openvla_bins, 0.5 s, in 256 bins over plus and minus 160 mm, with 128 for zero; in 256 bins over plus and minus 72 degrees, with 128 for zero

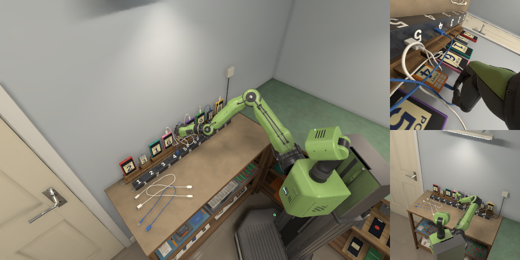R -107 -20 1262, -56 -40 72, -80 49 -35, 0, tips 14 40 107, 19 53 110, 7 45 63, -10 43 55. Base. Camera 1041, -3 -70 -72

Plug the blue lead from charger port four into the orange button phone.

128 130 130 128 129 128 0 128 128 128 128 128 128 128 128 128 128 128 128 128 128 128
